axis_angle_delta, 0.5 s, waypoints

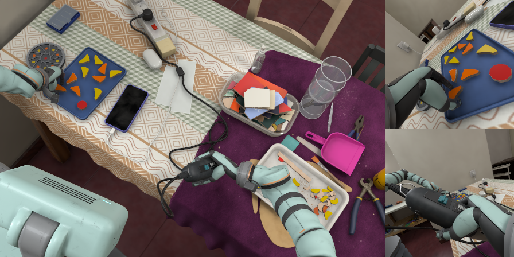R 447 -25 161, -79 48 -37, 49 87 8, 13, tips 11 14 106, 21 47 104, 5 33 91. L 443 487 16, 0 0 -100, -93 -38 0, 14, tips 13 -21 104, 13 -58 106, 5 -36 61. Base. Camera 126 -202 1155, 38 23 -90, 63 -77 7

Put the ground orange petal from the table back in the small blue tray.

right position: 0.0 -0.1 0.1; rotation: 0.51 -0.83 0.20 0.4; gripper: 0.0; thumb: 0.4 1.5 -0.1; index: -0.4 -1.4 -0.6; middle: 0.1 -0.3 -0.4
left position: 0.0 0.0 1.8; rotation: 0.11 0.77 0.62 0.5; gripper: 1.4; thumb: 0.0 0.1 0.1; index: 0.0 0.1 0.0; middle: 0.0 0.0 0.1
base: 0.0 0.0 0.0
